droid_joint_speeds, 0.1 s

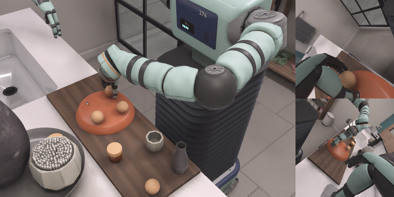R joints 103 88 -90 93 -64 85 88, 481 -298 197, 0 0 -100, 7 100 0, 81, tips 13 -10 103, 18 89 104, 3 90 105. L joints 95 41 -84 101 122 -53 -15, 422 -45 61, 0 1 -100, 18 98 1, 49, tips 13 -8 105, 18 -70 105, 4 -70 105. Torso joints 227. Base. Camera 771 604 696, -45 -58 -68, -79 61 0

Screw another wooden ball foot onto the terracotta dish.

[0.00, -0.01, 0.00, 0.00, 0.00, 0.00, 0.01, 0.00, 0.000, 0.000, 0.000, 0.000, 0.000, 0.000, 0.000, 0.000, 0.000, 0.66, 0.08, -0.75, 0.67, -2.39, 0.61, 3.70, 0.39, 0.000, 0.000, 0.000, 0.000, 0.000, 0.000, 0.000, 0.000, 0.000, 0.000, 0.000, 0.000, 0.00]
